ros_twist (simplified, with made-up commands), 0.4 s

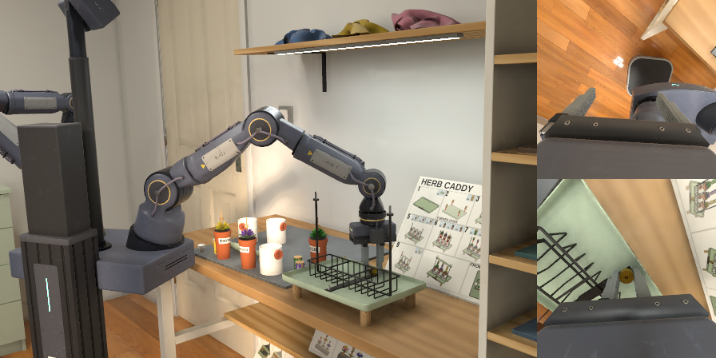R 133 -762 71, 0 1 -100, 52 -85 0, 25. L 221 268 289, 0 0 -100, 0 -100 0, 110. Base. Camera -1307 -1115 564, 90 40 -17, 40 -92 -4

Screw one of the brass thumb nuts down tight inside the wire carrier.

right_twist: {linear: {x: 0.000, y: 0.000, z: -0.001}, angular: {x: -0.01, y: 0.02, z: -2.21}}
right_gripper: {position: 0.017}
left_twist: {linear: {x: 0.000, y: 0.000, z: 0.000}, angular: {x: 0.00, y: 0.00, z: 0.00}}
left_gripper: {position: 0.110}
cmd_vel: {linear: {x: 0.000, y: 0.000}, angular: {z: 0.000}}
